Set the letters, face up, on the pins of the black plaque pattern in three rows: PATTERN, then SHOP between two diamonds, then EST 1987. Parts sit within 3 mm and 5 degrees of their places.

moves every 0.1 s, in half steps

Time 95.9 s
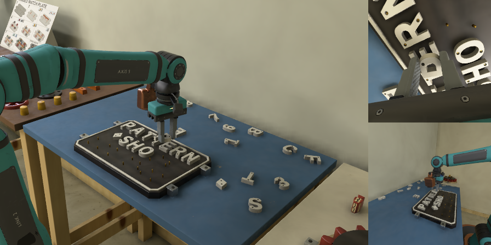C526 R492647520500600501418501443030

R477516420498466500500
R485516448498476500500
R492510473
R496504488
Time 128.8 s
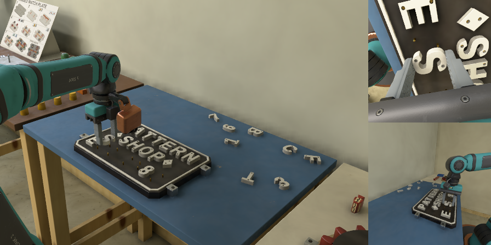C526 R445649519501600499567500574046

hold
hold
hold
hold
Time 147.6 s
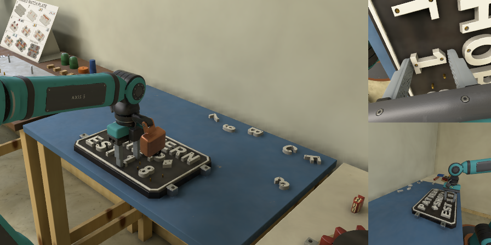C526 R464656501500600500568500573058

hold
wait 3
R500482498
R502468500
R511458507500504500500
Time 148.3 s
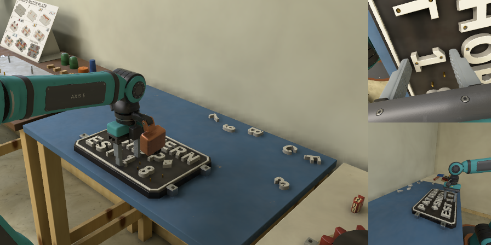C526 R464654501500600500568500573058

R523460517500510500500
R545468536500520500500
R568478555500530500500
R591488574500540500500
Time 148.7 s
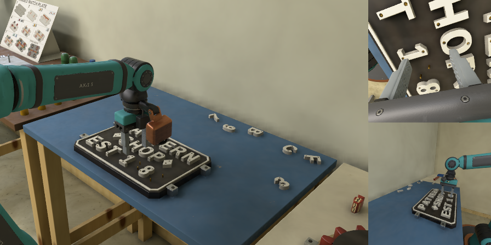C526 R471648506500600500576500565058

R606496584500546500500
R613498589500550500500
R615500591500550498500
R613498591500550498500
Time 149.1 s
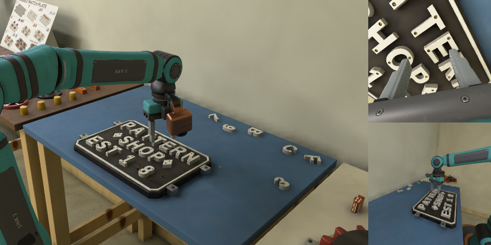C526 R489647520499600500590501543058

R613498589502550498500
R613498589502550500500
R613498589502550500500
R612498592500550500500
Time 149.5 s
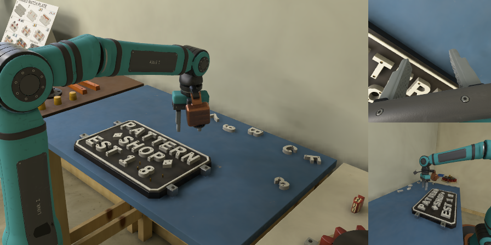C526 R512647539499600500600501509058

R611498590500550498500
R611498590500550498500
R611500588502550498500
R602506583502546500500
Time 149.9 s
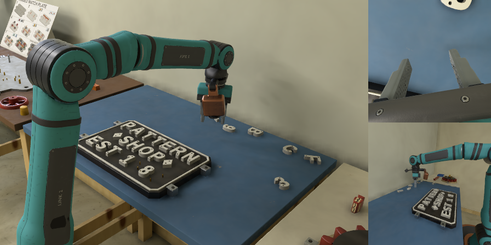C526 R532647556500600499597500478058

R589516573502540500500
R566522554502530500500
R541524535500520498500
R520516515
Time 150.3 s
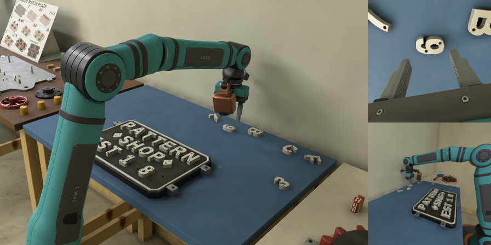C526 R546651567499600500591500458058

hold
R500498500502500500500
hold
hold
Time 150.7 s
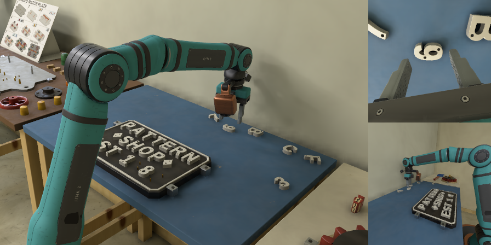C526 R547653568500600500590500457058

R496512501
R494526501500502500500
R494538501
R494538499
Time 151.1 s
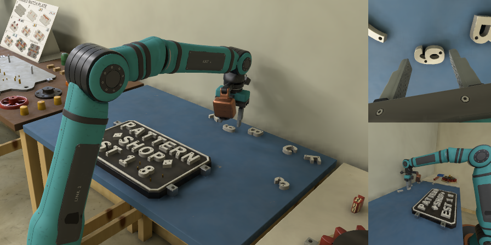C526 R547657568500600500590500456058

R496528499
R498516498
R498506498
hold
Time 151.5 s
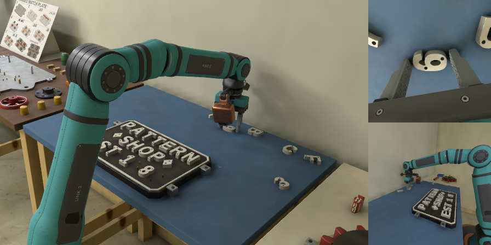C526 R547661568500600500590500456058

hold
R498496500500500498482
hold
hold
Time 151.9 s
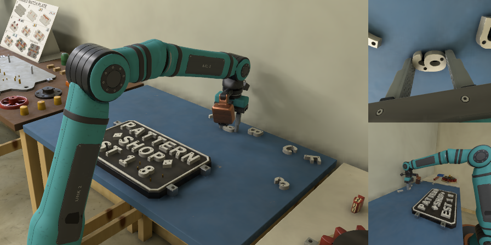C526 R547661568500600500590500456046

hold
hold
R498498498500500500491
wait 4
R496496499
hold
hold
hold
R498480498
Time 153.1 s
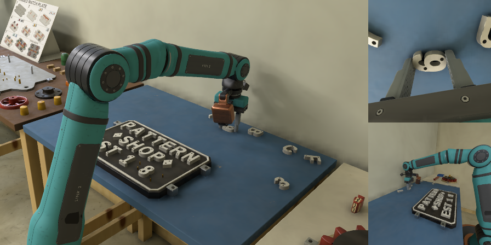C526 R546661568500600500590500456046

R495462497
R488442489500496500500
R477434479500488500500
R456438458500474500500
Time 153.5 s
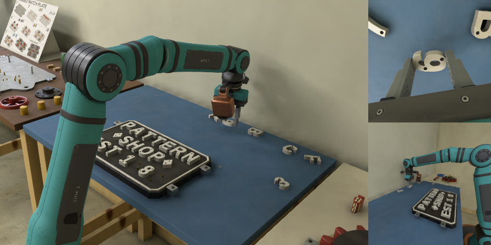C526 R545653566500600500591500458046

R435452436500462500500
R414470417500452500500
R402486404500444500500
R395494399500440500500
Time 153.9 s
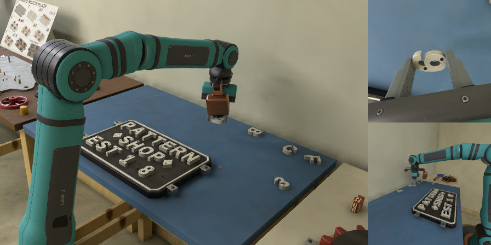C526 R531647553500600500599500485046

R395498397500440500500
R393498396498440500500
R393498396498440500500
R393496398498438500500
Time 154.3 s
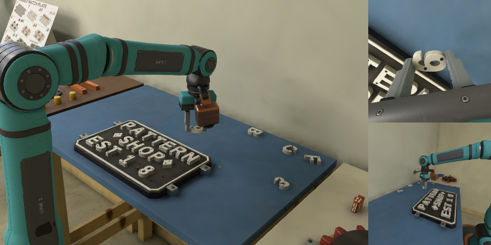C526 R513647534500600500597500523046

R395496397500438500500
R395498397500438500500
R395498395500440500500
R395498395498440500500
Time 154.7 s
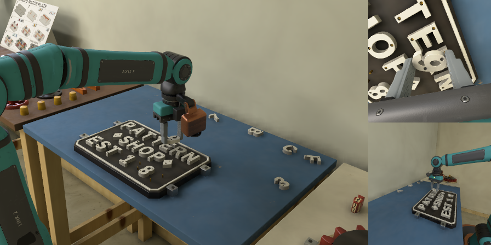C526 R496647518500600501584499554046

R397498399498440500500
R404504406498444500500
R416510419500452500500
R437516438500464502500
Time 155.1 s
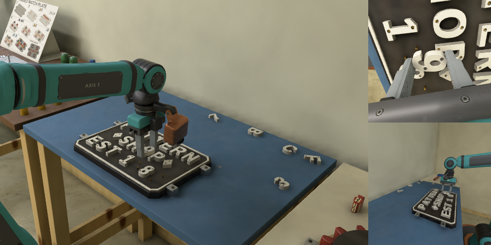C526 R476648499501600500556500583046

R460516459500476502500
R481512478
hold
hold
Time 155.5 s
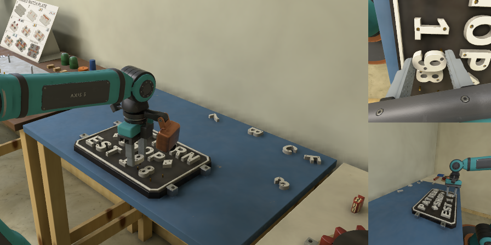C526 R471651493500600500547500588046

hold
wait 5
R502506500
R504512499
R502518500
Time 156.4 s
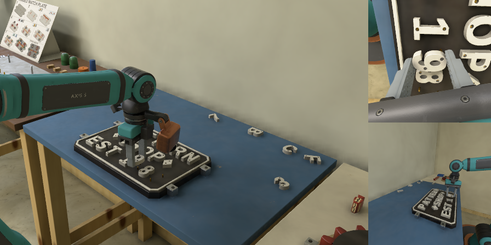C526 R471651494500600500547500588046

R500518500
R500518498
R500516498
R500512498
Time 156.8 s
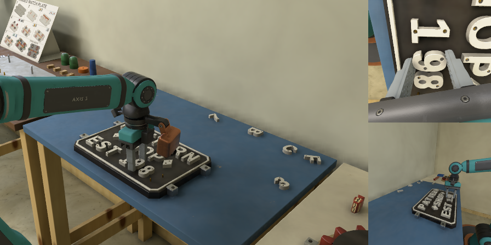C526 R472655494499600500547500588046

R500508500500500498512
hold
hold
R500498498
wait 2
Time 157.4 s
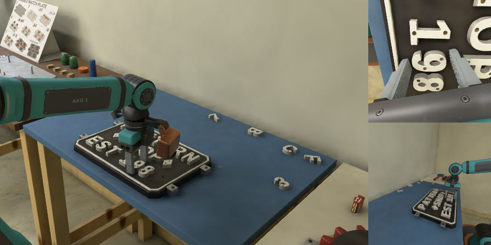C526 R472656494500600500547500588058

R500482498
R500468500500498500500
R505458507500490500500
R512460516500476500500
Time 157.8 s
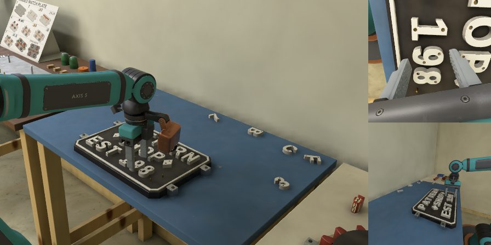C526 R472651494500600500544500590058

R525468537500450500500
R538478555500426500500
R551490576500404500500
R556496587500390500500
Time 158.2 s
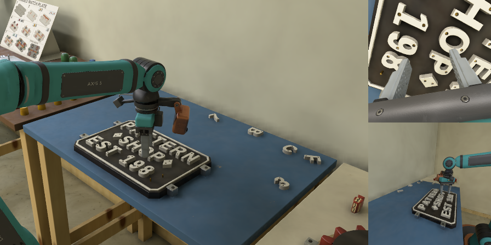C526 R479647505500600500498500600058

R559498593500382500500
R561498593500380500500
R561498593500380500500
R561498593502380500500
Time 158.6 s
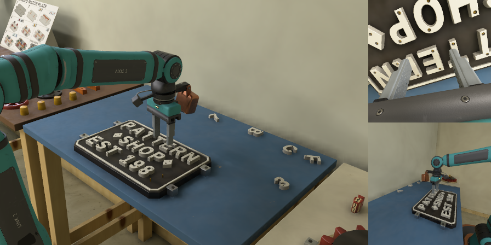C526 R490647522500600499430501571058

R561498593502378500500
R561500593500378500500
R561500593500380500500
R559498593500380500500
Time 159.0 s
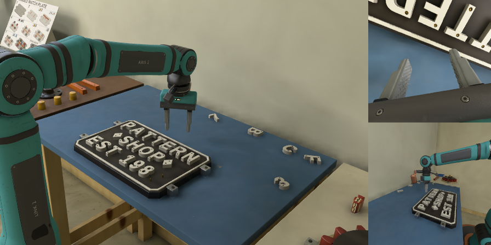C526 R502648540500600499400500503058

R559498593502380500500
R559498593500378500500
R561498593500380500500
R561498593500380500500
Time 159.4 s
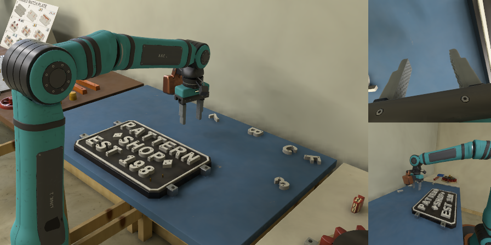C526 R513647557500600500425500434058

R559498593500380500500
R559498593500378500500
R559498593500378500500
R559500591500380500500
